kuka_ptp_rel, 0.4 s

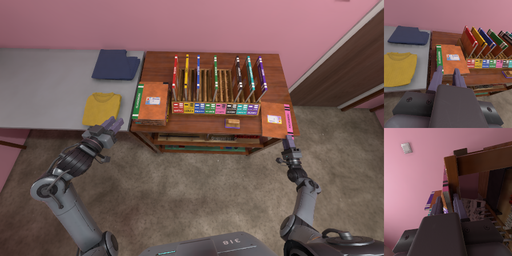R joints -11 14 52 57 -51 32 80, 377 -592 7, 99 -13 0, 0 0 -100, 28. L joints -5 12 26 129 -68 -37 47, 495 273 255, 83 -34 -44, -37 -93 0, 28. Torso joints 462. Base. Camera 215 -8 789, 36 -5 -93, -14 -99 0

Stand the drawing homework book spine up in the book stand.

R: GRIP(0.0)
